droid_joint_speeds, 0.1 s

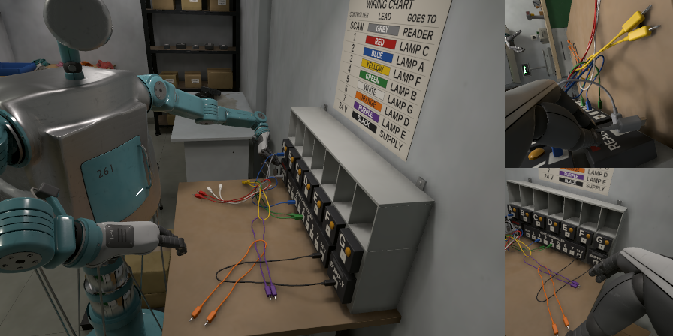R joints 69 83 -64 129 111 -46 10, 362 -199 295, -24 46 -85, 82 57 8, 96, tips 15 -12 123, 21 106 124, 4 106 125. L joints 15 62 6 30 -60 93 6, 373 625 104, 78 -5 -62, 6 100 -1, 0, tips 14 -42 125, 18 -51 126, 7 -44 69. Torso joints 357. Base. Camera 683 -536 692, -30 84 -46, 93 36 3

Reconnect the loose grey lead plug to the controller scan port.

[0.00, 0.00, 0.00, 0.00, 0.00, 0.00, 0.00, 0.00, 0.000, 0.000, 0.000, 0.000, 0.000, 0.000, 0.000, 0.000, 0.000, -0.20, 0.19, 0.14, -0.07, 0.13, 0.20, -0.04, 1.00, 0.000, 0.000, 0.000, 0.000, 0.000, 0.000, 0.000, 0.000, 0.000, 0.000, 0.000, 0.000, 0.00]
